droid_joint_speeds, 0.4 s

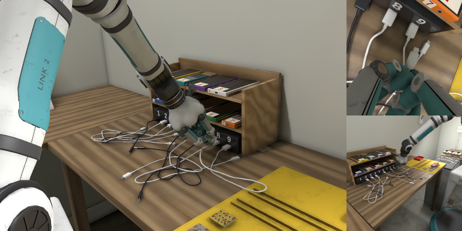R joints -42 30 101 136 -37 2, 589 339 61, 51 -10 -85, -28 -96 -5, 5, tips 0 -6 144, -21 7 91, 7 10 148, 13 2 116, 11 -10 115. Torso joints 561. Base. Camera 103 -381 459, 45 83 -34, 86 -50 -7

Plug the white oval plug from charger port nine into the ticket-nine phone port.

[-0.16, 0.12, -0.37, 0.16, -0.31, -0.12, 0.99, 0.000, 0.000, 0.000, 0.000, 0.000, 0.000, 0.000, 0.000, 0.000, 0.000, 0.000, 0.000, 0.000, 0.000, 0.000, 0.000, 0.000, 0.000, 0.000]
